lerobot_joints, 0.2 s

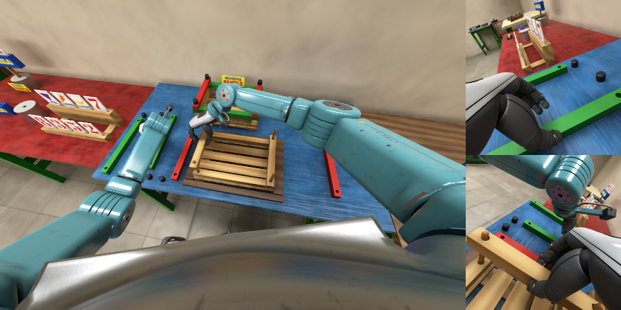R joints 71 7 -81 58 96 -53 -28, 499 66 118, -21 7 -97, 31 95 0, 21, tips 16 27 124, 22 62 125, 4 63 125. L joints 36 9 -24 70 -20 -79 105, 613 268 60, 40 -10 -91, -25 -97 0, 40, tips 15 -19 124, 21 -75 125, 4 -75 125. Torso joints 369. Base. Camera 116 -9 610, 53 -7 -85, -13 -99 0
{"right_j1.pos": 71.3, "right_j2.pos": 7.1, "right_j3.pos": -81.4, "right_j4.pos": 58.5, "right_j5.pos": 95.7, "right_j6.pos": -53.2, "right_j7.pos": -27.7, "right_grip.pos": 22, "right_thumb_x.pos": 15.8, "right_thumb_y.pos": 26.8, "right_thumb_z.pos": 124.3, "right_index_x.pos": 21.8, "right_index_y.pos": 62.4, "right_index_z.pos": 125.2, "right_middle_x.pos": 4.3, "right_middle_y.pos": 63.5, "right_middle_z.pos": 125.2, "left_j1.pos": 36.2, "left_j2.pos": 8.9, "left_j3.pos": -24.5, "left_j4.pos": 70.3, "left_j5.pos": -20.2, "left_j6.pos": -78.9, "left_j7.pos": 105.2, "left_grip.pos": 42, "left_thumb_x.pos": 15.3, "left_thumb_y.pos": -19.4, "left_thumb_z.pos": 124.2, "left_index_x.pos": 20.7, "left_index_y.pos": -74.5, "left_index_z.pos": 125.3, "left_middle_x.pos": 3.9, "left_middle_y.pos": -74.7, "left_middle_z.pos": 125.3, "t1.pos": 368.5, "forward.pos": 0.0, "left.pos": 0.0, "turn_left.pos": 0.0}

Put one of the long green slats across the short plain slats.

{"right_j1.pos": 68.6, "right_j2.pos": 5.1, "right_j3.pos": -81.3, "right_j4.pos": 53.7, "right_j5.pos": 96.1, "right_j6.pos": -51.6, "right_j7.pos": -32.1, "right_grip.pos": 6, "right_thumb_x.pos": 17.9, "right_thumb_y.pos": 42.3, "right_thumb_z.pos": 120.1, "right_index_x.pos": 20.9, "right_index_y.pos": 50.9, "right_index_z.pos": 121.4, "right_middle_x.pos": 4.6, "right_middle_y.pos": 59.3, "right_middle_z.pos": 123.1, "left_j1.pos": 35.9, "left_j2.pos": 8.3, "left_j3.pos": -24.8, "left_j4.pos": 67.2, "left_j5.pos": -21.2, "left_j6.pos": -75.7, "left_j7.pos": 107.1, "left_grip.pos": 37, "left_thumb_x.pos": 15.3, "left_thumb_y.pos": -22.4, "left_thumb_z.pos": 124.2, "left_index_x.pos": 20.7, "left_index_y.pos": -72.1, "left_index_z.pos": 125.3, "left_middle_x.pos": 3.9, "left_middle_y.pos": -73.3, "left_middle_z.pos": 125.2, "t1.pos": 367.4, "forward.pos": -0.1, "left.pos": 0.0, "turn_left.pos": 0.0}
